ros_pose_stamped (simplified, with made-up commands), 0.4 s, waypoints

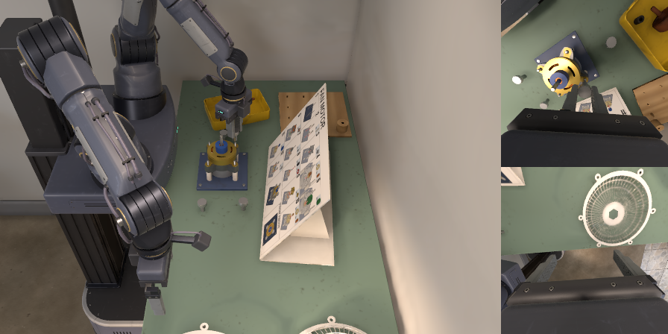R 231 -542 256, 0 0 -100, 0 -100 0, 110. L 353 17 139, 0 0 -100, 58 81 0, 24. Base. Camera 402 -1026 1086, 0 69 -73, 100 0 0
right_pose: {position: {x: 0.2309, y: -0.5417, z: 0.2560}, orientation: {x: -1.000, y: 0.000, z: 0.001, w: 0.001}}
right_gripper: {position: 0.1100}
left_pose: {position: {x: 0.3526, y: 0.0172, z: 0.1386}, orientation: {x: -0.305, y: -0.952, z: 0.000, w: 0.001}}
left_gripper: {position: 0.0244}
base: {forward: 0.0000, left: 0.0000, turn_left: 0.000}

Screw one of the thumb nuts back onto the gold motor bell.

right_pose: {position: {x: 0.2307, y: -0.5419, z: 0.2559}, orientation: {x: -1.000, y: 0.000, z: 0.001, w: 0.000}}
left_pose: {position: {x: 0.3534, y: 0.0171, z: 0.1250}, orientation: {x: -0.306, y: -0.952, z: 0.001, w: 0.000}}
left_gripper: {position: 0.0000}
base: {forward: 0.0000, left: 0.0001, turn_left: 0.000}
